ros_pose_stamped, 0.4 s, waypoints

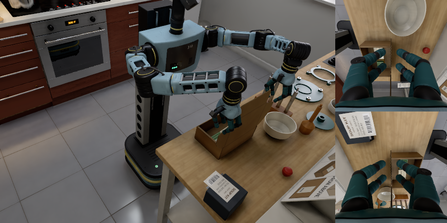R 557 -147 247, 0 9 -100, -100 -1 0, 21, tips 19 -19 131, 19 19 131, -19 19 131, -19 -19 131. L 551 183 248, 0 -9 -100, 100 2 0, 21, tips 19 19 131, 19 -19 131, -19 -18 131, -19 19 131. Base. Camera 922 -755 906, -56 48 -67, 60 80 8
right_pose: {position: {x: 0.5567, y: -0.1470, z: 0.2471}, orientation: {x: -0.709, y: 0.704, z: 0.032, w: 0.033}}
right_gripper: {position: 0.0214}
right_thumb: {thumb_x: 0.0186, thumb_y: -0.0188, thumb_z: 0.1311}
right_index: {index_x: 0.0186, index_y: 0.0188, index_z: 0.1309}
right_middle: {middle_x: -0.0186, middle_y: 0.0187, middle_z: 0.1311}
right_ring: {ring_x: -0.0186, ring_y: -0.0188, ring_z: 0.1307}
left_pose: {position: {x: 0.5512, y: 0.1834, z: 0.2478}, orientation: {x: 0.700, y: 0.713, z: -0.031, w: 0.031}}
left_gripper: {position: 0.0213}
left_thumb: {thumb_x: 0.0186, thumb_y: 0.0187, thumb_z: 0.1310}
left_index: {index_x: 0.0186, index_y: -0.0187, index_z: 0.1310}
left_middle: {middle_x: -0.0186, middle_y: -0.0185, middle_z: 0.1310}
left_ring: {ring_x: -0.0186, ring_y: 0.0188, ring_z: 0.1309}
base: {forward: 0.0000, left: 0.0000, turn_left: 0.000}

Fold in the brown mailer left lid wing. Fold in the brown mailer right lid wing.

right_pose: {position: {x: 0.5585, y: -0.1421, z: 0.2042}, orientation: {x: -0.712, y: 0.701, z: 0.032, w: 0.032}}
right_gripper: {position: 0.0050}
right_thumb: {thumb_x: 0.0186, thumb_y: -0.0098, thumb_z: 0.1311}
right_index: {index_x: 0.0186, index_y: 0.0103, index_z: 0.1310}
right_middle: {middle_x: -0.0186, middle_y: 0.0102, middle_z: 0.1311}
right_ring: {ring_x: -0.0186, ring_y: -0.0120, ring_z: 0.1307}
left_pose: {position: {x: 0.5509, y: 0.1792, z: 0.2042}, orientation: {x: 0.699, y: 0.714, z: -0.031, w: 0.031}}
left_gripper: {position: 0.0049}
left_thumb: {thumb_x: 0.0186, thumb_y: 0.0098, thumb_z: 0.1311}
left_index: {index_x: 0.0186, index_y: -0.0102, index_z: 0.1310}
left_middle: {middle_x: -0.0186, middle_y: -0.0099, middle_z: 0.1310}
left_ring: {ring_x: -0.0186, ring_y: 0.0119, ring_z: 0.1309}
base: {forward: 0.0000, left: 0.0001, turn_left: 0.000}
